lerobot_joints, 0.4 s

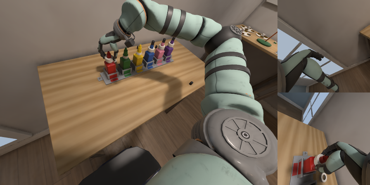R joints 98 79 -67 110 -102 66 171, 563 -171 121, 0 -1 -100, 68 73 -1, 28, tips 13 19 104, 18 61 105, 4 59 105. L joints 117 115 -61 120 132 -112 87, 441 388 285, 0 0 -100, -95 -30 0, 81, tips 13 10 103, 18 -89 104, 3 -90 105. Torso joints 118. Base. Camera 216 -46 406, 38 -41 -83, -53 -83 17
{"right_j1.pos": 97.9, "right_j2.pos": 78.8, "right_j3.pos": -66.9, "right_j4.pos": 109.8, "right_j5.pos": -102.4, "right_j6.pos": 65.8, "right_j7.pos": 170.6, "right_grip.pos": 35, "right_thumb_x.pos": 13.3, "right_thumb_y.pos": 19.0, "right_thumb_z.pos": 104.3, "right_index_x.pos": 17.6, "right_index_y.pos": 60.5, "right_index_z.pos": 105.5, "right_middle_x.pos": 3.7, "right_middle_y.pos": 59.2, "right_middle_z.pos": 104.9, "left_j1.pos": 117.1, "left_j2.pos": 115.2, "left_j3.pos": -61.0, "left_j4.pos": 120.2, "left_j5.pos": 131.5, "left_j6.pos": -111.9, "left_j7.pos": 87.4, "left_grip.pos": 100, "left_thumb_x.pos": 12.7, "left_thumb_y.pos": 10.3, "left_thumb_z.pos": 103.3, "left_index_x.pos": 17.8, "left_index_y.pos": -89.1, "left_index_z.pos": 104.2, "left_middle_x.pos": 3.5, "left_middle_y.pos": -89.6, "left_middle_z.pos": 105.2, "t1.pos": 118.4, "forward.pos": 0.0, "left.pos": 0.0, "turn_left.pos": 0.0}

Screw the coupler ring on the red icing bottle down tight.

{"right_j1.pos": 75.8, "right_j2.pos": 68.4, "right_j3.pos": -35.0, "right_j4.pos": 111.7, "right_j5.pos": -126.6, "right_j6.pos": 88.9, "right_j7.pos": 172.6, "right_grip.pos": 17, "right_thumb_x.pos": 15.9, "right_thumb_y.pos": 38.0, "right_thumb_z.pos": 99.2, "right_index_x.pos": 16.9, "right_index_y.pos": 47.8, "right_index_z.pos": 102.5, "right_middle_x.pos": 4.0, "right_middle_y.pos": 52.9, "right_middle_z.pos": 103.0, "left_j1.pos": 117.1, "left_j2.pos": 115.3, "left_j3.pos": -61.0, "left_j4.pos": 120.3, "left_j5.pos": 131.7, "left_j6.pos": -112.0, "left_j7.pos": 87.4, "left_grip.pos": 100, "left_thumb_x.pos": 12.7, "left_thumb_y.pos": 10.3, "left_thumb_z.pos": 103.3, "left_index_x.pos": 17.8, "left_index_y.pos": -89.1, "left_index_z.pos": 104.2, "left_middle_x.pos": 3.5, "left_middle_y.pos": -89.6, "left_middle_z.pos": 105.2, "t1.pos": 118.2, "forward.pos": 0.0, "left.pos": -0.1, "turn_left.pos": 0.0}
